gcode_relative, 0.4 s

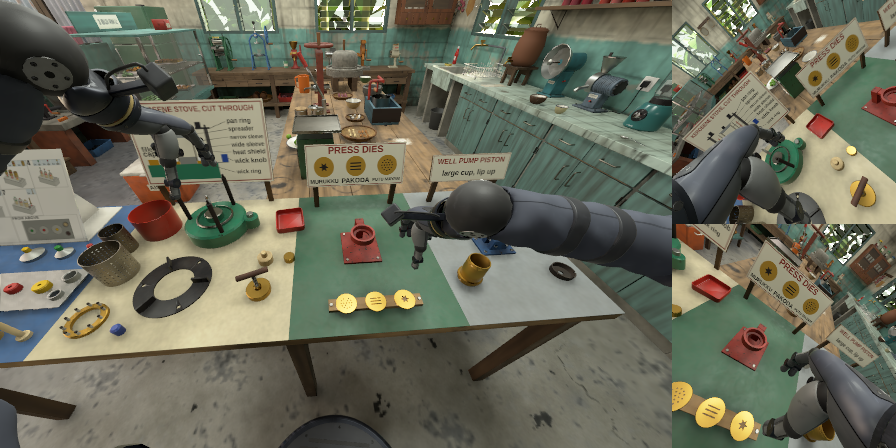R 476 -137 191, 1 0 -100, 100 7 1, 74, tips 15 3 125, 24 91 126, 6 93 125, -10 40 66, -21 39 59. L 488 303 346, 0 0 -100, -100 0 0, 96, tips 15 12 123, 24 -105 124, 6 -106 125, -10 -40 66, -21 -39 60. Base. Camera 133 6 566, 73 5 -68, 7 -100 0

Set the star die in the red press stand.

T1 G91 G1 X-22.6 Y-14.8 Z-103.3 A0.0 B0.0 C3.6 S61.8
T1 M100 (thumb) -0.1 -2.7 -0.1
T1 M100 (index) 0.0 2.1 -0.6
T1 M100 (middle) 0.0 -2.7 0.1
T1 M100 (ring) 0.1 -0.4 0.3
T1 M100 (little) 0.0 -0.4 1.9
